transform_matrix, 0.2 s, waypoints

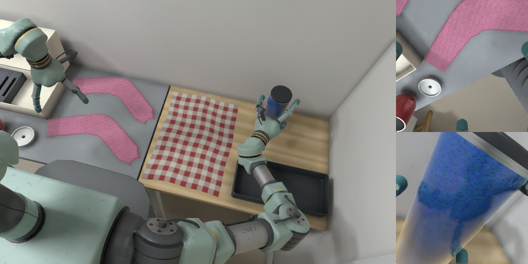R 656 -461 125, 94 -34 -7, -34 -94 0, 137, tips 0 -77 147, 66 38 147, -66 38 146. L 430 253 230, 0 0 -100, 0 -100 0, 142, tips 0 82 147, 71 -41 147, -71 -41 147. Base. Camera -6 -287 1010, 48 9 -87, 26 -97 4
right matrix: 0.063 -0.337 0.939 0.656 -0.027 -0.941 -0.336 -0.461 0.998 -0.004 -0.068 0.125; gripper: 0.137; thumb: 0.000 -0.077 0.147; index: 0.066 0.038 0.147; middle: -0.066 0.038 0.146
left matrix: 1.000 0.000 -0.002 0.430 0.000 -1.000 -0.001 0.253 -0.002 0.001 -1.000 0.230; gripper: 0.142; thumb: 0.000 0.082 0.147; index: 0.071 -0.041 0.147; middle: -0.071 -0.041 0.147
base: 0.000 0.000 0.000

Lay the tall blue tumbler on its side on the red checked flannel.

right matrix: 0.063 -0.337 0.939 0.656 -0.027 -0.941 -0.336 -0.461 0.998 -0.004 -0.069 0.125; gripper: 0.115; thumb: 0.000 -0.061 0.150; index: 0.058 0.033 0.148; middle: -0.057 0.033 0.147
left matrix: 1.000 0.000 -0.002 0.430 0.000 -1.000 0.000 0.253 -0.002 0.000 -1.000 0.230
